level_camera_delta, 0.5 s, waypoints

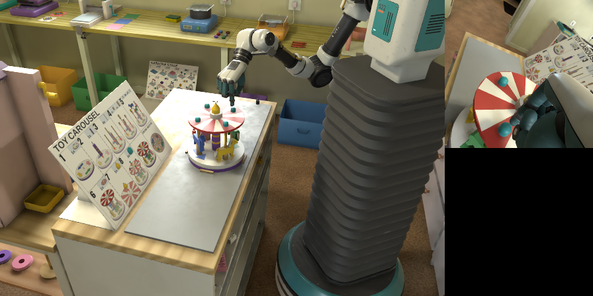R 36 646 1177, -4 98 -21, -59 -20 -78, 0, tips 21 44 80, 17 51 126, 6 43 74, -10 40 67, -22 38 60. Base. Camera 1652, 0 58 81, 100 0 0

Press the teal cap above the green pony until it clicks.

R501484500499501499500t500500500i500497499m500500500r500500500l500500500 B500500500
